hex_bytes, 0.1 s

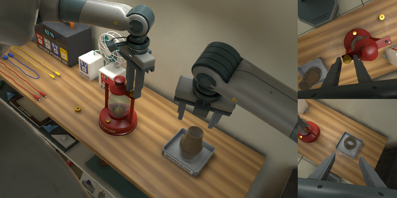R 182 502 490, 12 92 37, 95 0 -30, 72. L 10 593 690, 0 100 0, -59 0 81, 35. Camera 793, 7 67 74, 99 -11 0

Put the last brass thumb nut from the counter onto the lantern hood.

80080080080080080071081B82D7648038046BEB93
